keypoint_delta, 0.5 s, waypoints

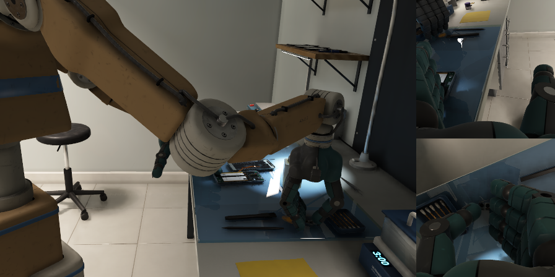R 265 432 729, 3 100 -1, -95 3 30, 13, tips 0 -21 180, 43 18 183, 14 18 183, -14 18 183, -43 18 183. L -43 412 951, 34 26 -91, -94 13 -31, 156, tips 0 97 180, 43 -93 183, 14 -93 183, -14 -93 183, -43 -93 183. Camera 459, 1 33 95, 100 -4 0

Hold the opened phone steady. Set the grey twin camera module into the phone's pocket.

R501498503492501503510500498t500505499i500496500m500496500r500496500l500496500 L498501499502500499501503502i500500500m500500500r500500500
